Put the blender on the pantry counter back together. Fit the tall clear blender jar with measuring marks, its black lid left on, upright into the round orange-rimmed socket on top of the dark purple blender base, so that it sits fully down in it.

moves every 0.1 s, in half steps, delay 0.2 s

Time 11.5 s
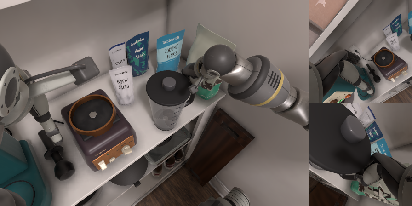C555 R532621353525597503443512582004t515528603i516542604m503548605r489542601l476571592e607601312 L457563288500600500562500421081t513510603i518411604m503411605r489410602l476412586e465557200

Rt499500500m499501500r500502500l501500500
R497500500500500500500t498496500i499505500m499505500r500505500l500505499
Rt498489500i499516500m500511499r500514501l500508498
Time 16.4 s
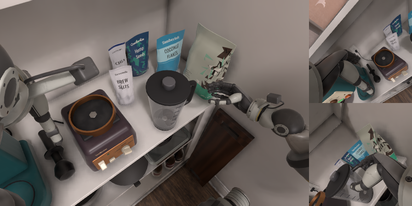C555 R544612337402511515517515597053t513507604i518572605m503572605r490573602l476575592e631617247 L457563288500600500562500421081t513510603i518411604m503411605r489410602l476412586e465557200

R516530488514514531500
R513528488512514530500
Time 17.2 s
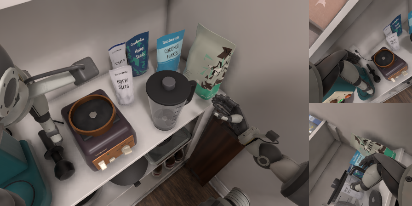C555 R549621333408475530529509595053t513507604i518572605m503572605r490573602l476575592e632616240 L457563288500600500562500421081t513510603i518411604m503411605r489410602l476412586e465557200

hold
hold
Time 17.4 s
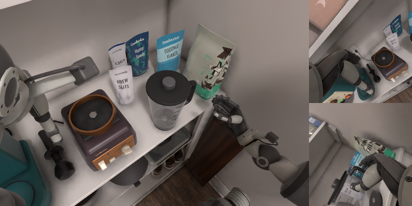C555 R549621333408475530529509595053t513507604i518572605m503572605r490573602l476575592e632616241 L457563288500600500562500421081t513510603i518411604m503411605r489410602l476412586e465557200

hold
hold
R500502500
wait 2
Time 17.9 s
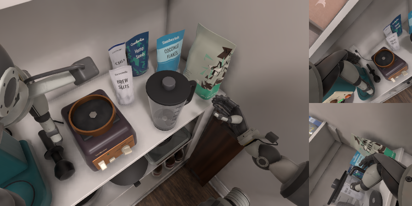C555 R549621333408475530529509595053t513507604i518572605m503572605r490573602l476575592e632616241 L457563288500600500562500421081t513510603i518411604m503411605r489410602l476412586e465557200

hold
Rt514512500i499504501m500513500r500512500l500511495
Rt519523500i500508500m500518499r500514499l500510495
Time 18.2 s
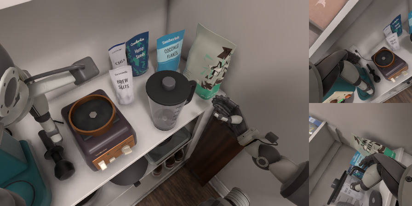C555 R549621333408475530529509595053t513507604i518572605m503572605r490573602l476575592e632616241 L457563288500600500562500421081t513510603i518411604m503411605r489410602l476412586e465557200

Rt517533494i500508500m500516499r499513499l500510495
Rt511535488i500508500m500511500r499509499l499508496
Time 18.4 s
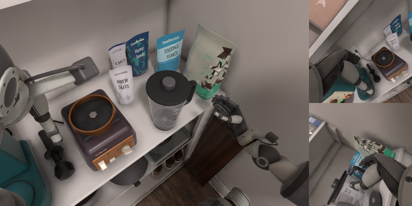C555 R549621333408475530529509595051t524516605i518576606m503582605r490582602l477582589e632616241 L457563288500600500562500421081t513510603i518411604m503411605r489410602l476412586e465557200

Rt508528486i500506499m500506500r499507499
Rt506517490i500507499r500505499
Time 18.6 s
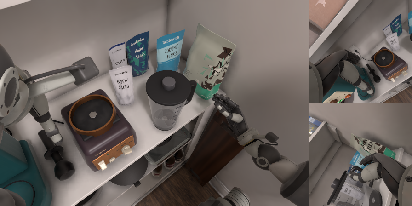C555 R549621333408475530529509595036t532538600i518582606m503590605r489588602l477585588e632616241 L457563288500600500562500421081t513510603i518411604m503411605r489410602l476412586e465557200

Rt504508495i500508498
Rt504503497
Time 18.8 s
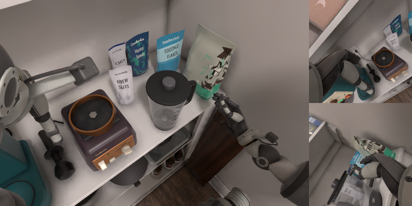C555 R549621333408475530529509595025t537552592i518585605m503593605r489592601l476588586e632616241 L457563288500600500562500421081t513510603i518411604m503411605r489410602l476412586e465557200

Rt507501496i500504498r500501500
Rt516503490
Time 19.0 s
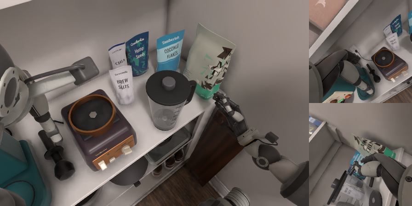C555 R549621333408475530529509595025t539555591i518591604m503594605r489593601l476589585e632616241 L457563288500600500562500421081t513510603i518411604m503411605r489410602l476412586e465557200

Rt519505487
Rt517506485
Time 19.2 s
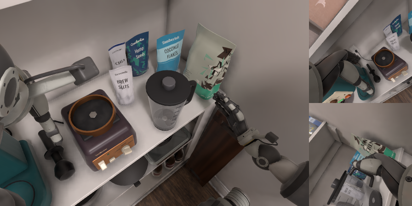C555 R549621333408475530529509595024t546555587i518590604m503594605r489594601l476589585e632616241 L457563288500600500562500421081t513510603i518411604m503411605r489410602l476412586e465557200

R497500503t513507484
R487502518500498500500t509506485
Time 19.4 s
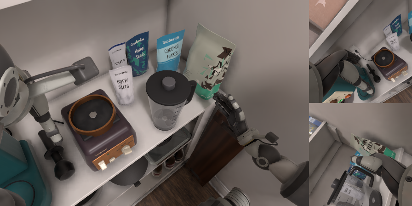C555 R549621333408475530529509595020t559559577i518589604m503594605r489594601l475589585e632616241 L457563288500600500562500421081t513510603i518411604m503411605r489410602l476412586e465557200

R475506535500494500500t506505488e495512552
R461508552500492500500t503503492e491514575
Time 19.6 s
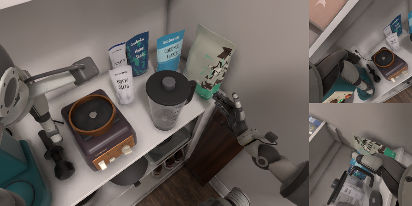C555 R548621334408475530528509596015t566564568i518589604m503594605r489594601l475589585e632617243 L457563287500600500562500421081t513510603i518411604m503411605r489410602l476412586e465557200

R454510561499490501500t501502496e480512583
R451508558500490500500
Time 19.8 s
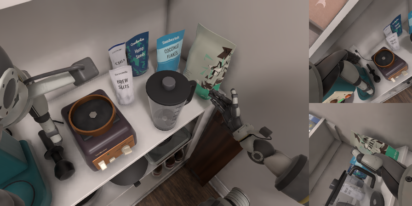C555 R544622340407475527525509596013t568566562i518589604m503594605r489594601l475589585e631618251 L457563288500600500562500421081t513510603i518411604m503411605r489410602l476412586e465557200

R454506553
R457504544499496499500
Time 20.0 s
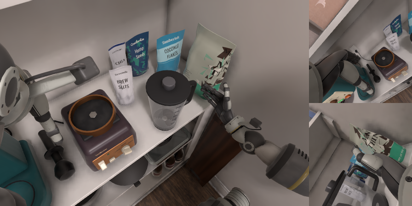C555 R539623346406474523521509597012t568567560i518589604m503594605r489594601l475589585e628619260 L457563288500600500562500421081t513510603i518411604m503411605r489410602l476412586e465557200

R458502537
R460500533
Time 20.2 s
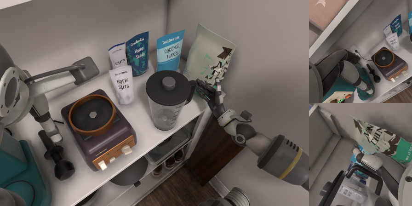C555 R534623351406474522520509598012t568567560i518590604m503594605r489594601l475589585e624619266 L457563288500600500562500421081t513510603i518411604m503411605r489410602l476412586e465557200

R461500529
R467500523500500500500
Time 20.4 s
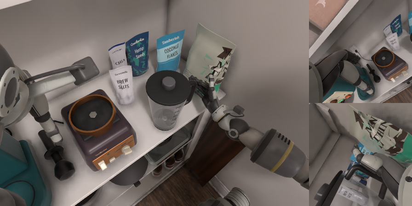C555 R529624355406475522520510598012t568567560i518590604m503594605r489594601l475589585e620619270 L457563288500600500562500421081t513510603i518411604m503411605r489410602l476412586e465557200

R474500519
R483500514
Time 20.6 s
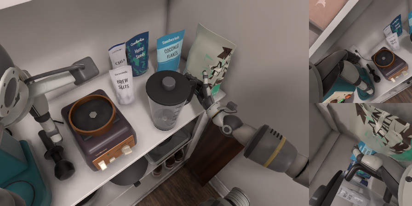C555 R526624358406474521520510598012t568567560i518590604m503594605r489594601l475589585e616618273 L457563288500600500562500421081t513510603i518411604m503411605r489410602l476412586e465557200

R490500507
hold
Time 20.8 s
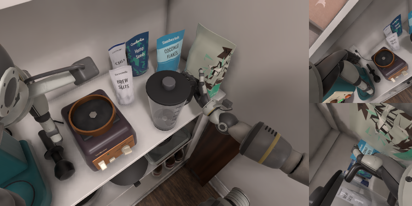C555 R524624359406475521520510598012t568567560i518590604m503594605r489594601l475589585e614618275 L457563288500600500562500421081t513510603i518411604m503411605r489410602l476412586e465557200

R499500501
hold
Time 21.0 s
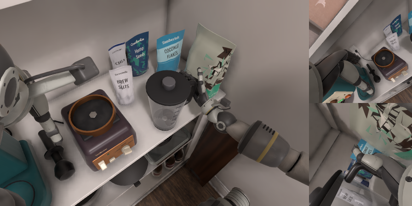C555 R523623360406475521520510598012t568567560i518590604m503594605r489594601l475589585e614618275 L457563287500600500562500421081t513510603i518411604m503411605r489410602l476412586e465557200

hold
Ri500497501m500493501r500494501l501497502
Rm500482502r500487503l501489506
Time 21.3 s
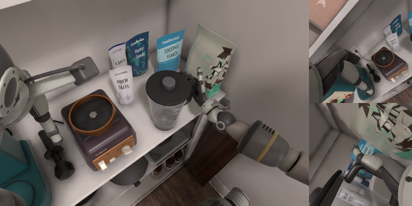C555 R523623360406475522520510598012t568567560i518590604m503594605r489594601l475589585e614618275 L457563288500600500562500421081t513510603i518411604m503411605r489410602l476412586e465557200

Ri501485504m500481502r500481504l499486507
Ri502481503m499486502r498481502l499485506
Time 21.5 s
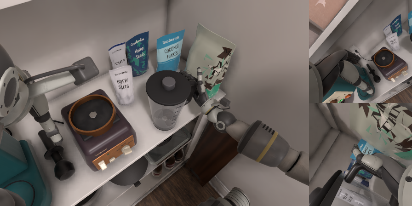C555 R523623360406475522520510598007t568567560i518586605m503587606r489588602l476586587e614618275 L457563288500600500562500421081t513510603i518411604m503411605r489410602l476412586e465557200

Ri502481502m500482497r498481500l500484504
Ri501480500m501482496r499481498l501484503
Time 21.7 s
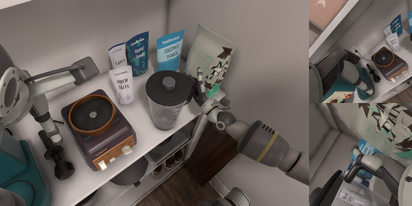C555 R523623360406475522520510598000t568567560i519576608m503575607r489575604l475576591e614618275 L457563288500600500562500421081t513510603i518411604m503411605r489410602l476412586e465557200

Ri500481498m501482496r501482497l502484502
Ri499481496m501484493r502483495l503484500
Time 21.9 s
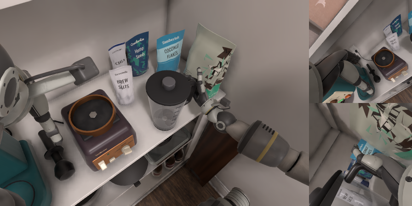C555 R523623360406475522520510598000t568567560i520564608m503563604r487564604l476565594e614618275 L457563288500600500562500421081t513510603i518411604m503411605r489410602l476412586e465557200

Ri498482495m501484492r503484494l504484499
Ri498485494m500485491r502484492l505485497
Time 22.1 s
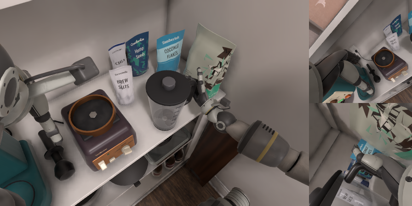C555 R523623360406475522520510598000t568567560i519551606m504553602r488552601l477556594e614618275 L457563288500600500562500421081t513510603i518411604m503411605r489410602l476412586e465557200

Ri498489494m500487490r502485491l505485496
Ri499493495m500488489r502487490l505490497
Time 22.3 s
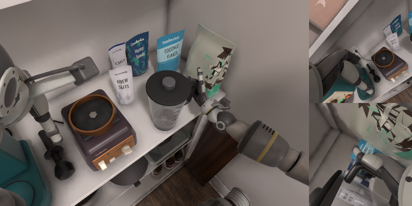C555 R523624360406475522520510598000t568567560i518541603m504543596r490542597l479546593e614618275 L457563288500600500562500421081t513510603i518411604m503411605r489410602l476412586e465557200

Ri500498497m501492493r501493493l503505500
Ri500497496m500490487r501490488l503506501
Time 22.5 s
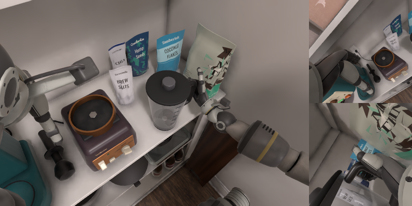C555 R523623360406475522520510598000t568567560i517535599m504535589r491533590l479539592e614618275 L457563288500600500562500421081t513510603i518411604m503411605r489410602l476412586e465557200

Ri499496495m500492487r501490487l504499499
Ri499495495m500493487r501491487l504498499
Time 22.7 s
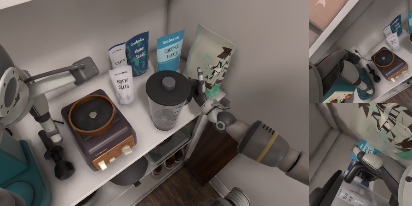C555 R523624360406475522520510598000t568567560i517534597m505530584r492529585l479542593e614618275 L457563288500600500562500421081t513510603i518411604m503411605r489410602l476412586e465557200

Ri499496494m500497490r501495489
Rt499500500i500497495m500499492r501498491
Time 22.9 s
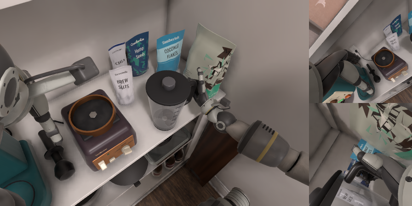C555 R523623360406475522520510598000t568567560i516530594m504525574r493522576l479539592e614618275 L457563288500600500562500421081t513510603i518411604m503411605r489410602l476412586e465557200

Ri500497495m500501494r500500493l504500500
Rt498501500i500498495m500502495r500501494
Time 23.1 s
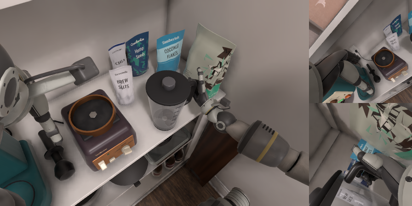C555 R523623360406475522520510598000t568567560i516528590m504524569r493520570l479539592e614618275 L457563288500600500562500421081t513510603i518411604m503411605r489410602l476412586e465557200

Rt499500500i500498495m500502495r500501495
Rt501500500i500499495m500503495r500502495l505497498
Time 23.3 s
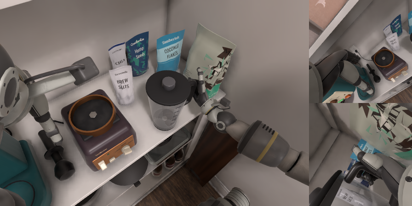C555 R523623360406475522520510598000t567567560i516526587m504525565r493520566l479539592e614618275 L457563288500600500562500421081t513510603i518411604m503411605r489410602l476412586e465557200

Ri500499495m500503496r500502495l505496498
Ri500499495m500503496r500502495l505496498
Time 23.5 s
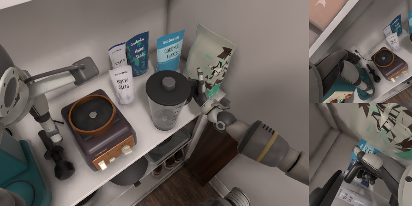C555 R523623360406475522520510598000t567567560i516525584m504526562r493521562l479539592e614618275 L457563288500600500562500421081t513510603i518411604m503411605r489410602l476412586e465557200

Ri500499495m500503496r500503496l505497498
Ri500500495m500503496r499503496l505499498
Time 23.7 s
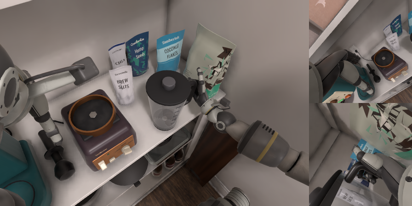C555 R523623360406475522520510598000t568567560i516525580m504528560r493523559l479537591e613618275 L457563287500600500562500421081t513510603i518411604m503411605r489410602l476412586e465557200

Ri500500495m500503495r499503496l505499499
Ri500500495r499503496l506497498
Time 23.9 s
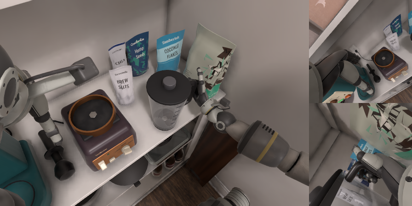C555 R523624360406475522520510598000t568567560i516524577m504529559r493525556l479536591e613618275 L457563288500600500562500421081t513510603i518411604m503411605r489410602l476412586e465557200

Ri500501495m501503495r500503496l506496497
R500496500i500501495m501503495r500504496l505498498
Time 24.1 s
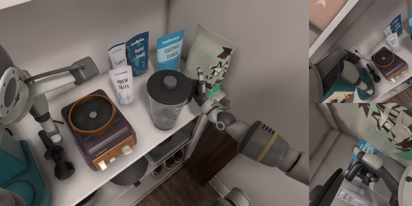C555 R523624360406475522520509598000t568567560i516525574m504530558r492527554l479537591e614618275 L457563288500600500562500421081t513510603i518411604m503411605r489410602l476412586e465557200

R501478499i500501495m501503495l505499498
R500458500i500501495m500503495r500504497l506497497
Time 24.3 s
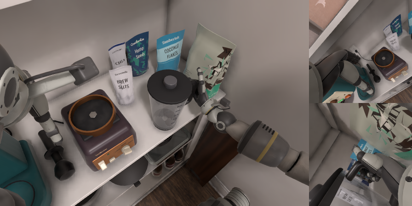C555 R523624360406475521520509598000t568567560i516525570m505530557r492528552l479535590e614618275 L457563288500600500562500421081t513510603i518411604m503411605r489410602l476412586e465557200

R500450500i500502495m500502494l506495496
R500454500i500502495r500503496l507492494
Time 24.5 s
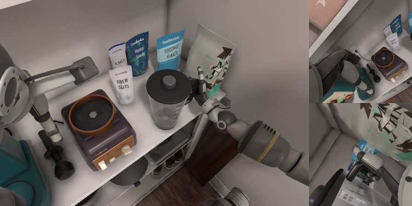C555 R523620360405475521520509598000t568567560i516526567m505531558r492529552l479535589e614618274 L457563288500600500562500421081t513510603i518411604m503411605r489410602l476412586e465557200

R500468500i500502495m500502493r500503496l507490492
R497480500497500503500
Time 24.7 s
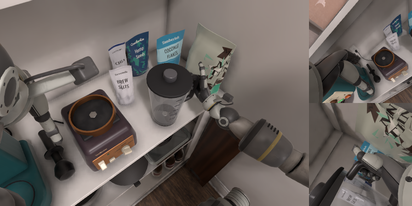C555 R523615360405475521520509598000t568567560i516527564m505531557r492529552l478531587e613618272 L457563288500600500562500421081t513510603i518411604m503411605r489410602l476412586e465557200

Ri500503496m500504497l499501499
Ri501503496r499504497l496504501
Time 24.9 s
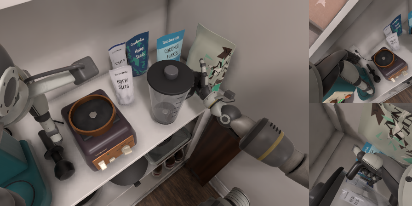C555 R523613360406475521520509598000t568567560i516528561m505530556r492529551l483525582e612618271 L457563288500600500562500421081t513510603i518411604m503411605r489410602l476412586e465557200

Rm500505498
R500496500i501503496
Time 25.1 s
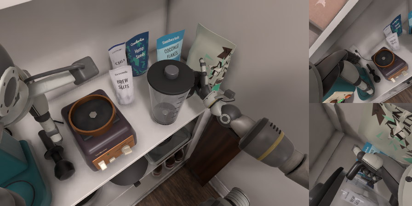C555 R523613360406475521520509598000t568567560i516530559m504532557r492529551l481526582e612618271 L457563288500600500562500421081t513510603i518411604m503411605r489410602l476412586e465557200

Ri501503496m500503495r500503496
R500496500497500503500i500502495m500502493r500503495l500501500
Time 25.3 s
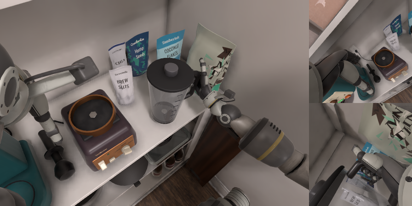C555 R523613360406475521520509598000t568567560i517531559m504533557r491530552l479528583e612618271 L457563288500600500562500421081t513510603i518411604m503411605r489410602l476412586e465557200

R499486499
R494464497499496501500
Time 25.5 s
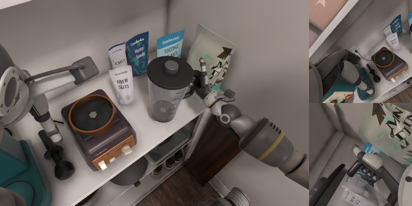C555 R523613360406475521520509598000t568567560i517532557m505534556r492531551l479529583e612618271 L457563288500600500562500421081t513510603i518411604m503411605r489410602l476412586e465557200

R487438496500494500500
R482418495501492501500
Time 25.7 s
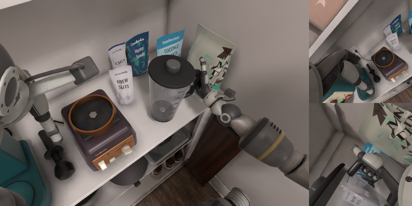C555 R522610360405475520519509598000t568567560i517532556m505533555r492531550l479529583e612618271 L457563288500600500562500421081t513510603i518411604m503411605r489410602l476412586e465557200

R479404495501490501500
R479400495503488500500e480494517
